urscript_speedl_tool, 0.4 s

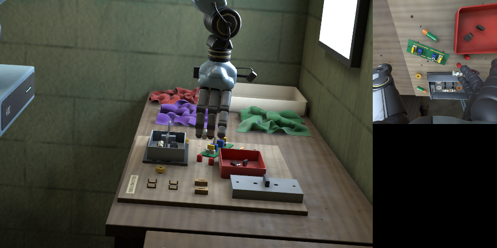R 107 424 1645, 1 100 7, -14 8 -99, 152, tips 0 -112 163, 30 126 155, 0 75 177, -30 75 178. Camera 1326, 2 26 97, 100 -7 0

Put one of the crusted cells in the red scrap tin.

speedl(in_tool([0.194, 0.034, 0.005, 0.00, 0.02, 0.25]), a=5)
rq_move(0)
set_thumb([0.000, 0.000, 0.000])
set_index([0.000, 0.000, 0.000])
set_middle([0.000, 0.000, 0.000])
set_ring([0.000, 0.000, 0.000])
